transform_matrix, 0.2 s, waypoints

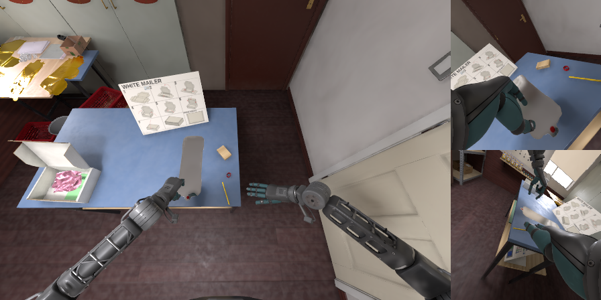R 323 -203 876, -1 1 -100, 30 96 1, 28, tips 56 104 75, 27 144 96, 4 151 106, -17 144 98. L 359 201 900, 6 -1 -100, -97 23 -6, 22, tips 15 -21 124, 15 -73 126, 6 -43 74, -10 -40 66. Base. Head 0 64. Camera 222 -1 1593, 44 0 -90, 0 -100 0
right matrix: -0.955 0.295 -0.006 0.323 0.295 0.955 0.013 -0.203 0.009 0.010 -1.000 0.876; gripper: 0.028; thumb: 0.056 0.104 0.075; index: 0.027 0.144 0.096; middle: 0.004 0.151 0.106; ring: -0.017 0.144 0.098
left matrix: -0.231 -0.971 0.056 0.359 -0.973 0.231 -0.007 0.201 -0.006 -0.056 -0.998 0.900; gripper: 0.022; thumb: 0.015 -0.021 0.124; index: 0.015 -0.073 0.126; middle: 0.006 -0.043 0.074; ring: -0.010 -0.040 0.066
base: 0.000 0.000 0.000
head: -0.001 1.115

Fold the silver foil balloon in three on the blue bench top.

right matrix: -0.965 0.263 0.002 0.351 0.262 0.965 0.028 -0.153 0.005 0.028 -1.000 0.874; middle: 0.004 0.153 0.102; ring: -0.018 0.144 0.098
left matrix: -0.182 -0.982 0.057 0.351 -0.983 0.182 -0.003 0.201 -0.007 -0.057 -0.998 0.897; gripper: 0.046; thumb: 0.015 -0.005 0.124; index: 0.015 -0.088 0.125; middle: 0.006 -0.043 0.075
